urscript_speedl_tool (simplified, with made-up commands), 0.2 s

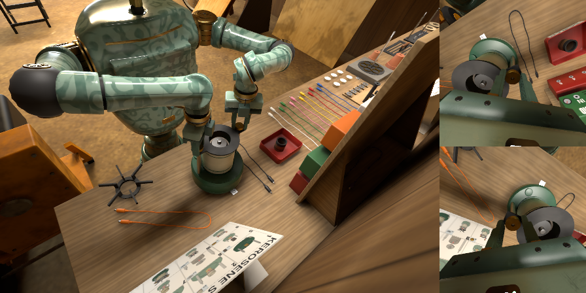R -35 529 422, 0 100 0, 26 0 97, 36. L 97 528 521, 0 100 0, 100 0 -3, 29. Base. Camera 746, 5 78 63, 100 -6 0

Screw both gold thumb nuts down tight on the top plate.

right: speedl(in_tool([0.000, 0.000, 0.000, 0.00, 0.00, 0.00]), a=5)
right: rq_move(203)
left: speedl(in_tool([0.000, 0.000, 0.000, 0.00, 0.00, 0.00]), a=5)
left: rq_move(205)
set_base([0.000, 0.000, 0.00])
